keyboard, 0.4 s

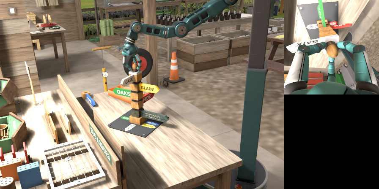R -72 512 1719, 17 97 14, 91 -21 35, 37, tips 0 -25 152, 24 14 152, -24 14 153. Base. Camera 892, -2 38 93, 100 5 0

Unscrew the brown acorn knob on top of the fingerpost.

> s1 q7 x21 thumb 0 12 -5 index -15 -9 -7 middle 15 -9 -8
